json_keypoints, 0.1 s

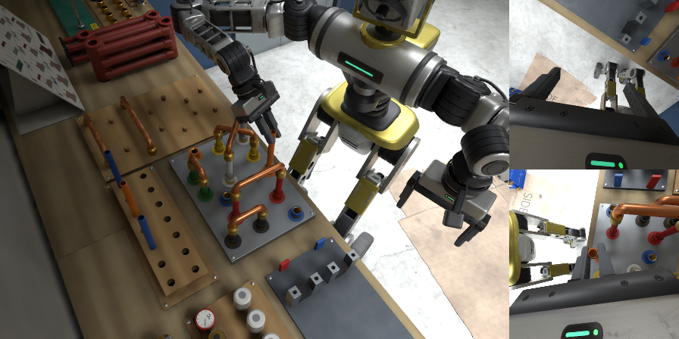R 309 -82 966, -4 59 -81, 100 7 0, 14. L 320 310 1043, 0 0 -100, 0 -100 0, 110. Base. Camera 827 282 1682, -46 -37 -81, -66 75 4
{"right": {"points": [313.7, -152.7, 1062.7, 291.8, -83.0, 966.0, 325.9, -80.8, 965.9]}, "left": {"points": [320.1, 310.1, 1162.8, 320.1, 245.0, 1042.8, 320.1, 375.0, 1042.8]}, "base": [0.0, 0.0, 0.000]}

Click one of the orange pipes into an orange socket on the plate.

{"right": {"points": [313.5, -152.0, 1067.2, 298.7, -82.5, 970.0, 319.0, -81.1, 970.0]}, "left": {"points": [319.9, 310.0, 1163.3, 320.0, 245.0, 1043.3, 319.9, 375.0, 1043.3]}, "base": [-0.2, -0.1, 0.000]}
